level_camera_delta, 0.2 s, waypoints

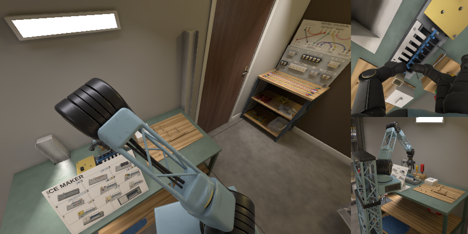R -437 784 506, -1 100 0, -91 0 41, 12, tips 0 -18 158, 30 124 157, 0 16 161, -30 125 157. Base. Camera 929, 0 69 73, 100 0 0

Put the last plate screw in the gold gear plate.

R567500520500498499499t500501500i500500500m500500500r500500501 B500500500
